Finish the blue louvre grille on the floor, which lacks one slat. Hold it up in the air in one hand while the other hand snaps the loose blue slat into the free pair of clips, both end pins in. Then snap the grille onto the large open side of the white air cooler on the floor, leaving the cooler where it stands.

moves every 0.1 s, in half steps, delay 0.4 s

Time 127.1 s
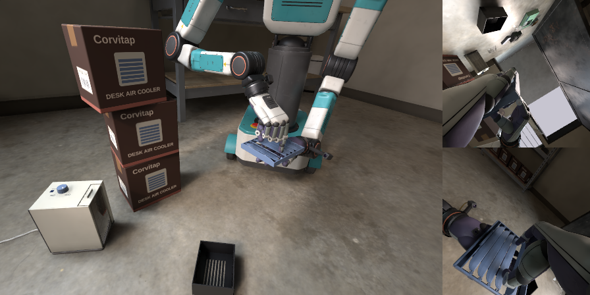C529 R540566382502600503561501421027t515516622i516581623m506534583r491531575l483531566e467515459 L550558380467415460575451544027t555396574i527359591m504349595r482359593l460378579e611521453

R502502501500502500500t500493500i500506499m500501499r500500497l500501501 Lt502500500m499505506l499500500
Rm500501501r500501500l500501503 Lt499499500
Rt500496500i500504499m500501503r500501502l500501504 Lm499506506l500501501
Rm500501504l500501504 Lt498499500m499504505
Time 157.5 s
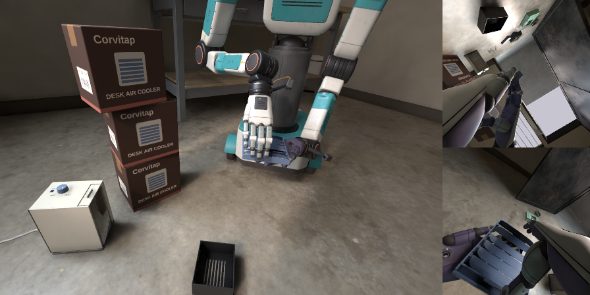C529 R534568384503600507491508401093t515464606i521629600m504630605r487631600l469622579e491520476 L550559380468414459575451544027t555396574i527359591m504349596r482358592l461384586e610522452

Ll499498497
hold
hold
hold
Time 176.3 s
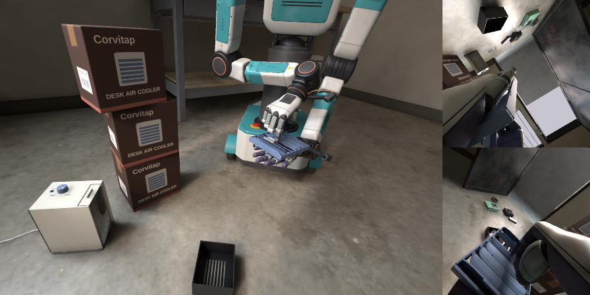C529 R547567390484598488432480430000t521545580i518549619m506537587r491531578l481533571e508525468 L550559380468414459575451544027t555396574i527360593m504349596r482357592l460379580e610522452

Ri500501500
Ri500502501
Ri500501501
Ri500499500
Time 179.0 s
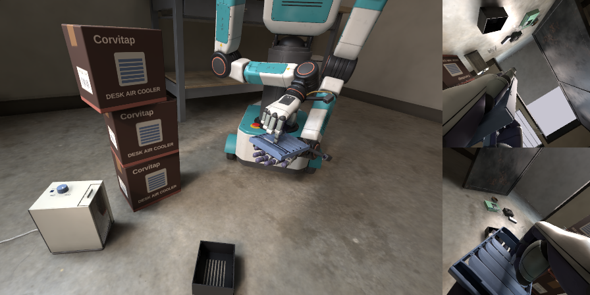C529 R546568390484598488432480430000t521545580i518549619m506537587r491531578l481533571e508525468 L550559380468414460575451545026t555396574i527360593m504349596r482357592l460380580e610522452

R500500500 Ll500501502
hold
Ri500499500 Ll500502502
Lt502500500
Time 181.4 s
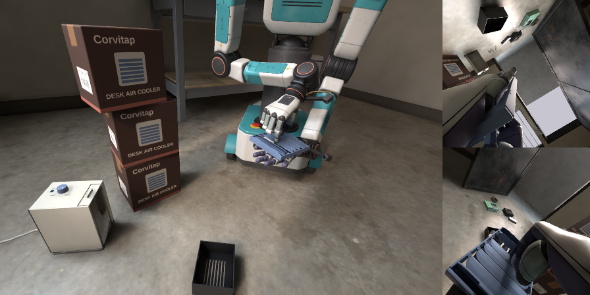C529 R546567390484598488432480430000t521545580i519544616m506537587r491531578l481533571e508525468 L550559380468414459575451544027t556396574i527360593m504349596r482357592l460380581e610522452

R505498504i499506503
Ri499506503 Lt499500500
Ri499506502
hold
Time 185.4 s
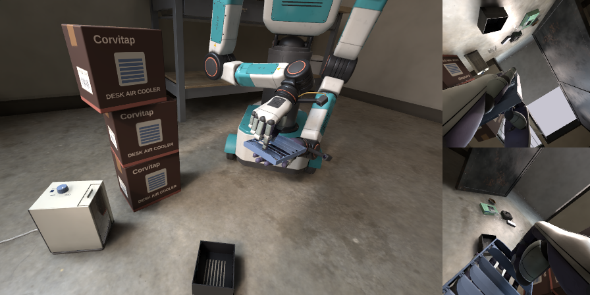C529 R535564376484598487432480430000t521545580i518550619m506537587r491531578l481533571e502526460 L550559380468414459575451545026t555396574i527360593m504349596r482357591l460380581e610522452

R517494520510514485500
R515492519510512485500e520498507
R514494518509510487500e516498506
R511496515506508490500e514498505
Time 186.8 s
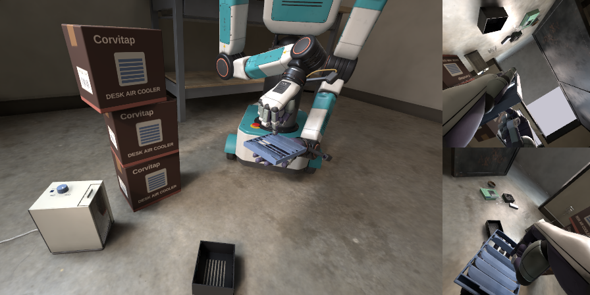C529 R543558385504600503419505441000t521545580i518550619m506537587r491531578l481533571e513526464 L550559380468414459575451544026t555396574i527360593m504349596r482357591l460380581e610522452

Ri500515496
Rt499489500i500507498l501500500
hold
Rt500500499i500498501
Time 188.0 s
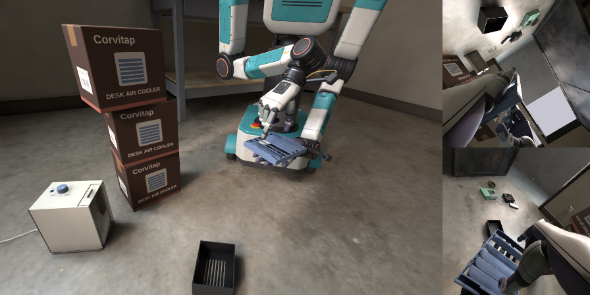C529 R543558385504600502419504441051t515500622i515594621m506537587r491531578l481532570e513526464 L550559380468414459575451544026t555396574i527360593m504349596r482357591l460380581e610522452

R500504500t501509494i501490496
R502504501t501510496i501491498
R502504501t501510498i501491499
R500502500t501511499i501490499
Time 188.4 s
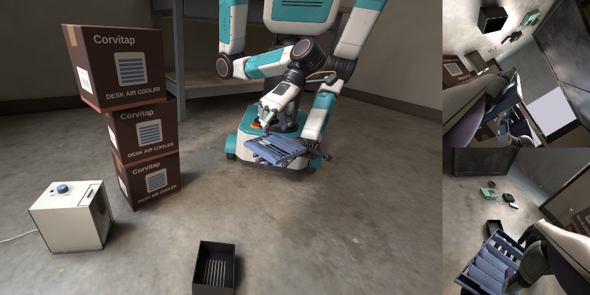C529 R543559385504600502419504441031t515513610i516581610m506537587r491531578l481532570e513526464 L550559380468414459575451544026t555396574i527360593m504349596r482357591l460380581e610522452

R500502500t501509500i501495500
R500504500i501495500
Rt500495499i501498499
R500502500t500498498i501493497m500499497r500499497l501499498
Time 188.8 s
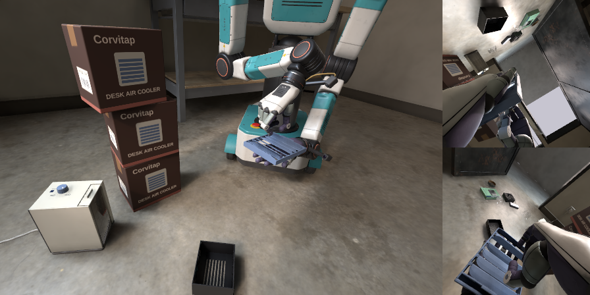C529 R543560385504600502419504441013t517525604i517570605m506536587r491531578l481532570e513526464 L550559380468414459575451544026t555396574i527360593m504349596r482357591l460380581e610522452

R500504500t500497500i500499500m501500500r499500500l501500500
Rt500503500m500500501r500500501
R500502500t500504501i499502501r500501501
R502504501t500502499i500497498m499500500r500500499
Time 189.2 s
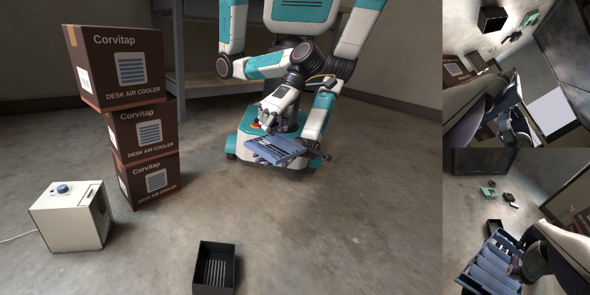C529 R543561385504600502419504441002t518532604i519563605m506536587r491531578l481532570e513526464 L550559380468414459575451544026t555396574i527360593m504349596r482357591l460380581e610522452

R502504501t500506497i501493496m500499496r500499496l501500497
R500502500t500501500i500501500m501500500r500500499l500500501
R500502500m500501501r500500501
R500504500l500501502
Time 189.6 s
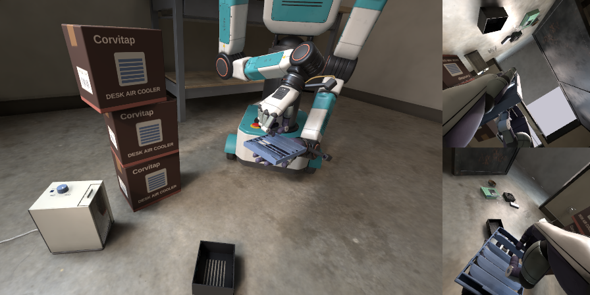C529 R543562385504600502419504441001t518533604i518561605m506536587r491531578l482532570e513526465 L550559380468414459575451544026t555396574i527360593m504349596r482357591l460380581e610522452

hold
hold
hold
R500506500
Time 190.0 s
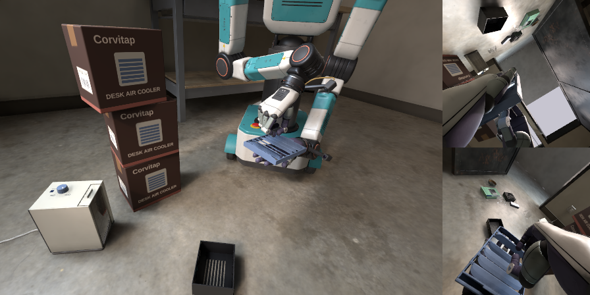C529 R543563385504600502419504441000t518535603i519561604m506536586r491531578l481532570e513526465 L550559380468414459575451544026t555396574i527360593m504349596r482357591l460380581e610522452

R499512502
R499516502500500497500
R500516500
R500514500
R500512500
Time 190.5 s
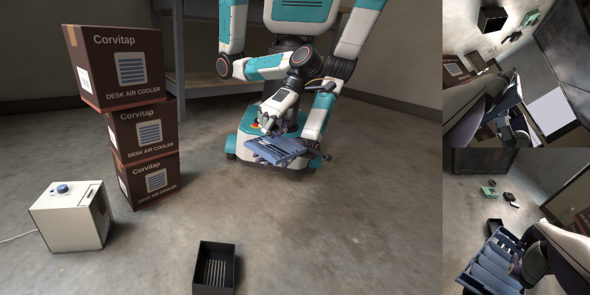C529 R543564385504600502419504441000t518534604i519561604m506537587r491531579l482533570e512526465 L550559380468414459575451544026t555396574i527360593m504349596r482357591l460380581e610522452

hold
R500502500
hold
hold
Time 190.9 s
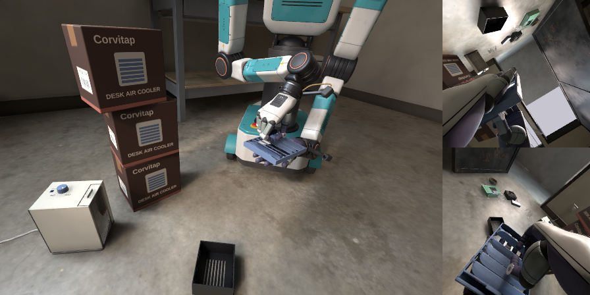C529 R543567385505600503419505441000t518534604i519561604m506537587r491531579l482533570e512526465 L550559380468414459575451544026t555396574i527360593m504349596r482357591l460380581e610522452

hold
R502502501
R504504501
R504506501
R502506501
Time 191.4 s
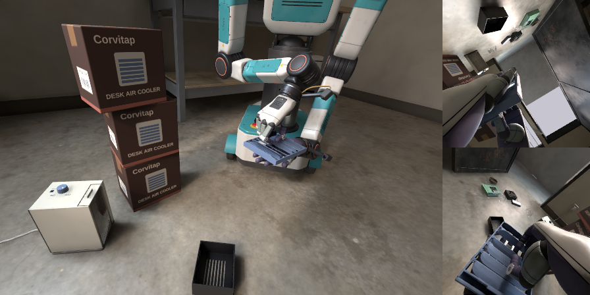C529 R543568385505600502419505441000t518534604i519561604m506537587r491531579l482533570e512525466 L550559380468414459575451544026t555396574i527360593m504349596r482357591l460380581e610522452

R500504500
R500502500
R500502500
hold
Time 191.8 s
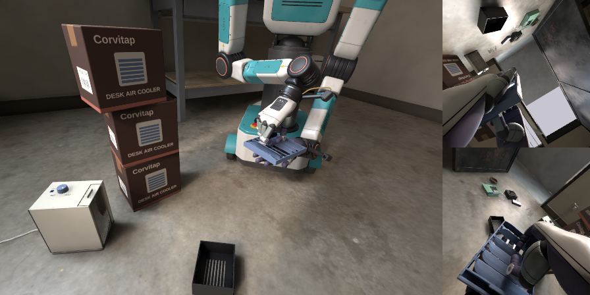C529 R543570385505600502419505441000t518534604i519561604m506537587r491531579l482533570e512525466 L550559380468414459575451544026t555396574i527360593m504349596r482357591l460380581e610522452

hold
hold
hold
R500502500
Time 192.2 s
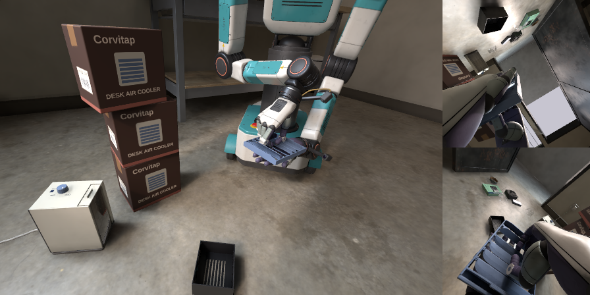C529 R543570385505600502419505441000t518534604i519561604m506537587r491531579l482533570e512525466 L550559380468414459575451544026t555396574i527360593m504349596r482357591l460380581e610522452

R500504500
hold
hold
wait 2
R502502501
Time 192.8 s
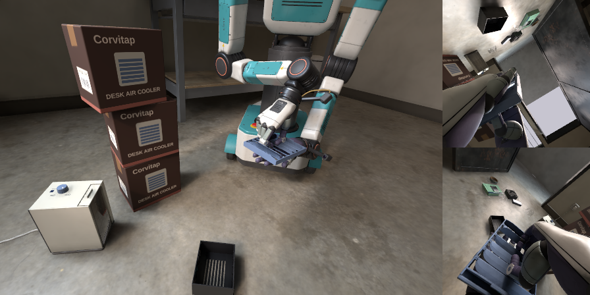C529 R543571385505600502419505441000t518534604i519561604m506537587r491531579l482533570e512525466 L550559380468414459575451544026t555396574i527360593m504349596r482357591l460380581e610522452

hold
R500500500
hold
Lt499500500
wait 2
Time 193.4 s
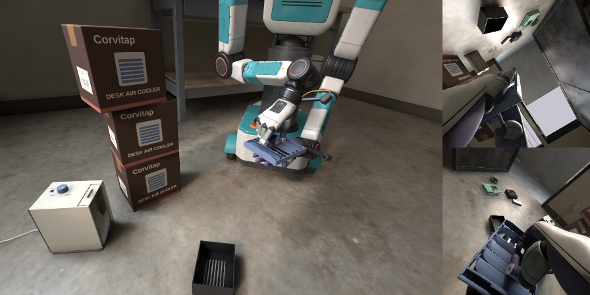C529 R543571385505600502419505441000t518534604i519561604m506537587r491531579l482533570e512525466 L550559380468414459575451544026t555396574i527360593m504349596r483357591l460380581e610522452

R500500500501500498500t500499501 Lt499499500
R500500500504500495500 Lt500499500r499501501
R500500500505500494500e494502495 Lt499499500
R500500500505500494500 Lt501500500r499501500
Lt502501500r500502501
Lr500503503
Lr500503502
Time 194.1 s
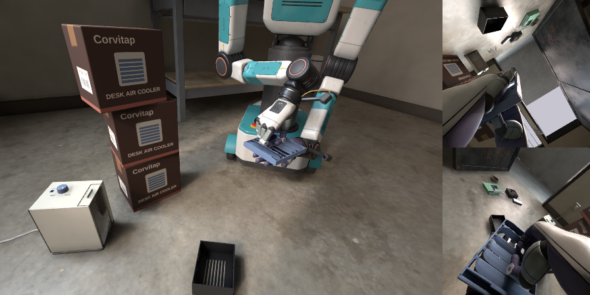C529 R543571385506600504419507441000t518534604i519561604m506537587r491531579l482533570e512525466 L550559380468414460575451545026t555396574i527360593m504349596r482357591l460380581e610522452

Lr500503503
hold
Lt500500501r500503504
Rt500501500
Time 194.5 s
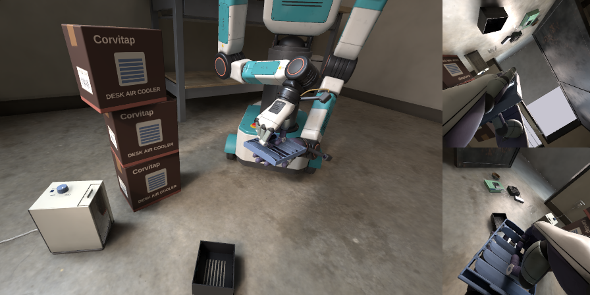C529 R543571385509599506420511442000t518534604i519561604m506537587r491531579l482533570e511526465 L550559380468414459575451545026t556396574i527360593m504349596r482358591l460380581e610522452

R502500501499500502500 Lr501503504
R502498501 Lt501500500r501503504
R502498501499500502500i500501501 Lt500500499r501503504
Ri499501501 Lt501500500r500503504
R502502501 Lt499499500r500503504
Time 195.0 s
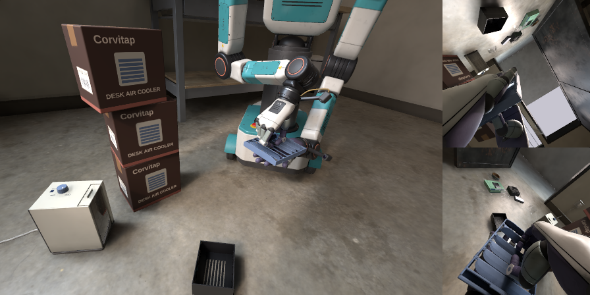C529 R544571385509599506420511442000t518534604i519561604m506537587r491531579l482533570e512526465 L550559380468414459575451545027t557397575i527360593m504349596r482359592l460380581e610522452

Lt498499500r500503504
Rt500499500 Lt498499500r500502503
R499502502 Lr500501502
Lt498500500
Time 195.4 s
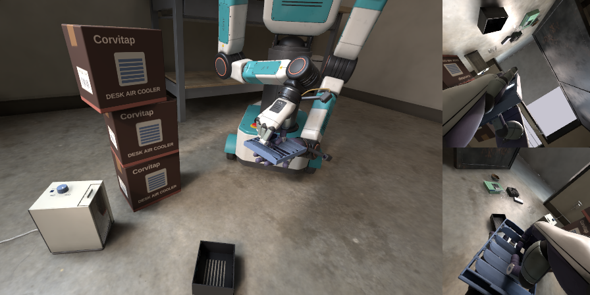C529 R544571385508600505419509441000t518535604i518562604m506537587r491531579l482533570e512526465 L550559380468414459575451544027t558397574i527360593m504349596r483360594l460380581e610522452

Lt500500499r500501501
Lt499500500r500501501
Lt499500500
hold
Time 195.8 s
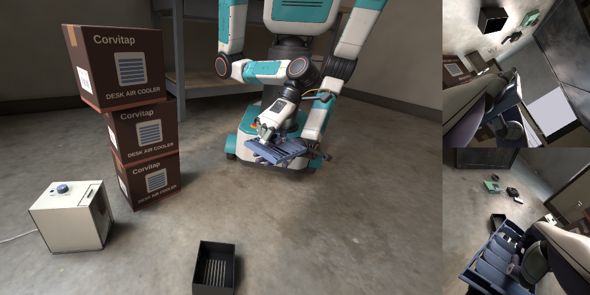C529 R544571385508600505419509441000t518534604i518562604m506537587r491531579l482533570e512526465 L550559380468415459575451544027t556396574i527360593m504349596r483359594l460380581e610522452

hold
R502502501 Lr500501501
R502502501499500502500
R502502501 Lt501500500r499501501
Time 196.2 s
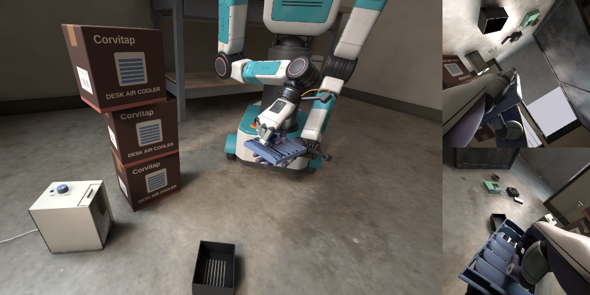C529 R544571385508600505419509441000t518534604i518562605m506537587r491531579l482533570e512526465 L550559380468414459575451544026t555396574i527360593m504349596r483358593l460380581e610522452

Lr500502502
Ri500499500
Lr500502501
Lr500503502
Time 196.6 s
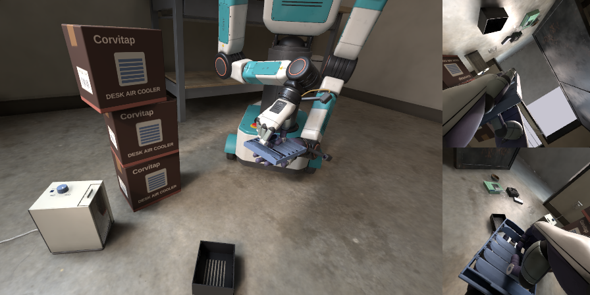C529 R544571386507600504419508441000t518534604i518562605m506537587r491531579l482533570e512526465 L550559380468414459575451544026t553396574i527360593m504349596r483358592l460380581e610522452

hold
Rt500501501
Rt500505501 Lr500503503
Rt500505500
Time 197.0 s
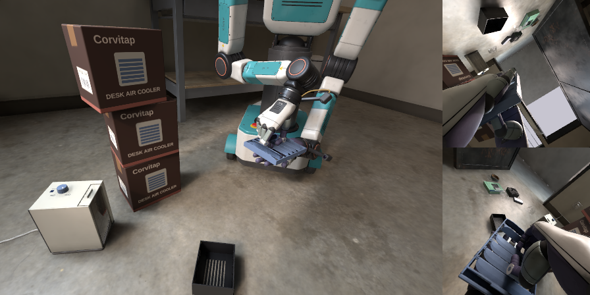C529 R544571386507600504419508441000t518534604i518562605m506537587r491531579l482533570e512526465 L550559380468414460575451544026t555396574i527360593m504349596r482358592l460380581e610522452

Lr500502503
Rt500500499i500497499m500499500r500500499l501500500
Rt500502498i501495498m500498496r500499496l501499497
Rl502499496 Lr500504506
R500502500t500503498m501498496r500499496 Lr499503504
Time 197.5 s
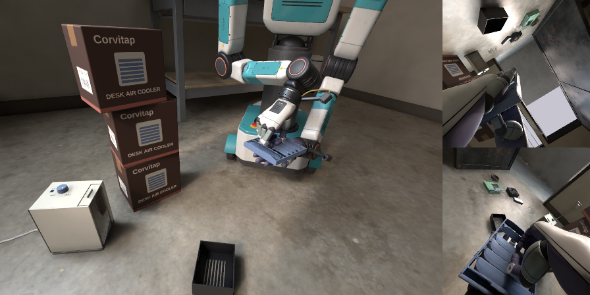C529 R544571386507600504419508441000t517537604i518562605m506537587r491531579l482533570e512526465 L550559380468414460575451545026t555396574i527360593m504349596r483359592l460380581e610522452

Rt500504498m501498496r500499496l502499496 Lt499500500
R498502499m500498496r500499496l501499496 Lr499502502
Rm500499496r500499496l501499496 Lt501500500r499502503
Rm500499496r500499496l501500497
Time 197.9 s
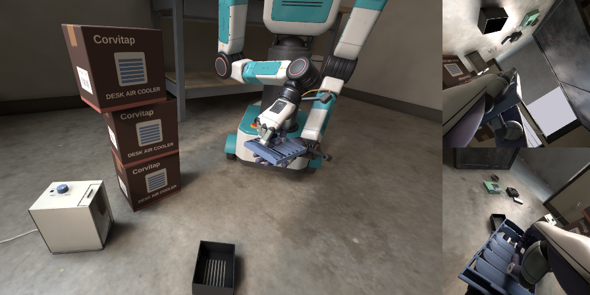C529 R544571386507600504419508441000t518536604i519561604m506535583r492530576l483532567e512526465 L550559380468414460575451545026t554396574i527360593m504349596r483359593l460380581e610522452

Rm500499496r500499496l501500497
Rm500499496r500499496l500500498 Lr499502503
Lr499502502
Rm500500497r500500497
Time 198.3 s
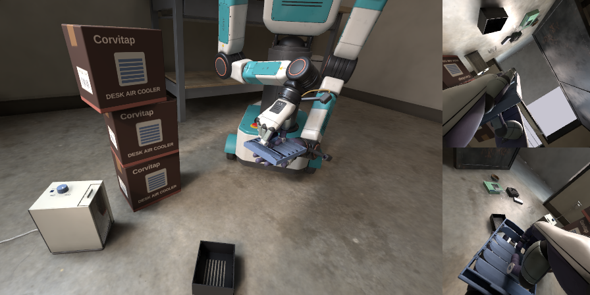C529 R544571385507600504419508441000t518536604i519561604m507533578r492529571l483531562e512526465 L550559380468414460575451545026t555396574i527360593m504349596r482358592l460380581e610522452

hold
Lr499501501
R500500500
hold
R500498500 Lr500502502
R500496500 Lr500503502
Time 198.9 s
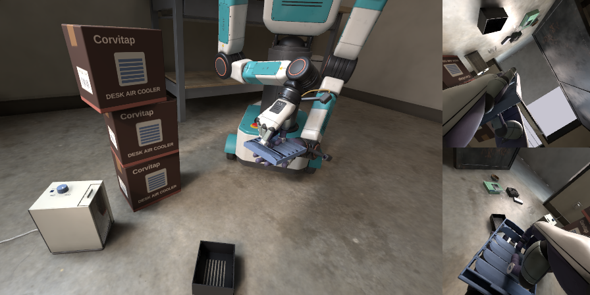C529 R544571385507600504419508441000t518536604i519561604m507532573r492528567l483530559e512526465 L550559380468414460575451545026t555396574i527360593m504349596r482358592l460380581e610522452

R500496500 Lr500502502
R500496500 Lr500502502
hold
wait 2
R500498500
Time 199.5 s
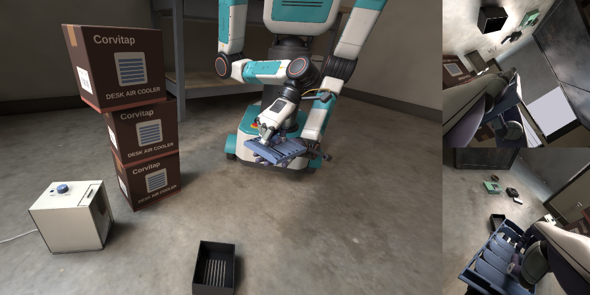C529 R544571385507600504419508441000t518536604i519561604m507532573r492528567l483530559e512526465 L550559380468414460575451545026t555396574i527360593m504349596r482359593l460380581e610522452

R500496500
R500494500
R500494500
Lr500499499
R500498500 Lr500498498
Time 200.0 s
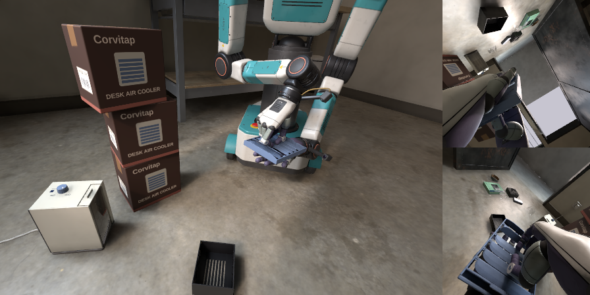C529 R544570385507600504419508441000t518536604i519561605m507532573r492528567l483530559e512526465 L550559380468414459575451544026t555396574i527360593m504349596r483360594l460380581e610522452

hold
hold
hold
R502498501496500502500
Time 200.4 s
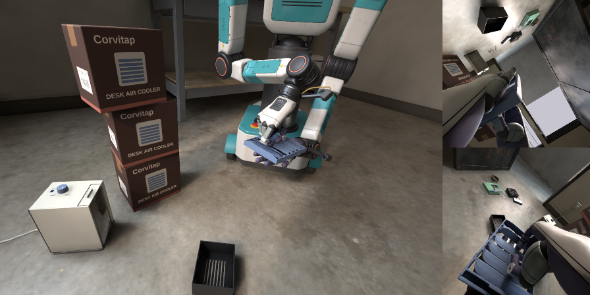C529 R544569385507600504419508441000t518536604i519561605m507532573r492528567l483530559e512526465 L550559380468414459575451544026t555396574i527360593m504349596r482360594l460380581e610522452

R502496501495500503500
R502496501495500503500
R500496500493500502500
R500498500496500502500
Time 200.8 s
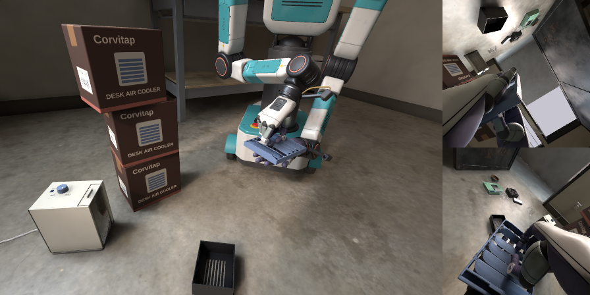C529 R544569385507600504419508441000t518536604i519561605m507532573r492528567l483530559e512526465 L550559380468414459575451544026t555396574i527360593m504349596r482358592l460380581e610522452

R500498500499500502500
hold
hold
hold
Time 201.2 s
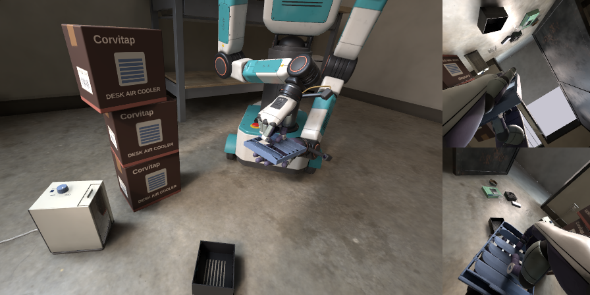C529 R544569385505600499419504441000t518536604i519561605m507532573r492528567l483530559e511525466 L550559380468414459575451544026t555396574i527360593m504349596r483358592l460380581e610522452

R499500502500502500500
hold
R500502500
hold
R500502500
R500502500
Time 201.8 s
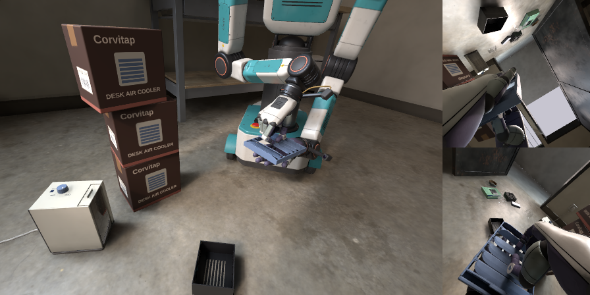C529 R544569385504600499419503442000t517536604i519561605m507532573r492528567l483530559e512525467 L550559380468414459575451544026t555396574i527360593m504349596r483358592l460380581e610522452

hold
R500500500
hold
hold
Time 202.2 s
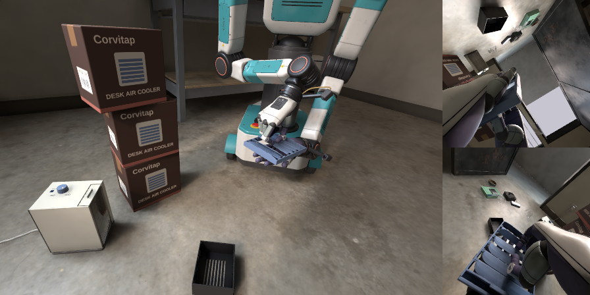C529 R544569385504600499419503442000t517536604i519561605m507532573r492528567l483530559e512525467 L550559380468414459575451544026t555396574i527360593m504349596r483358592l460380581e610522452

R500500500
R500502500
hold
R500502500
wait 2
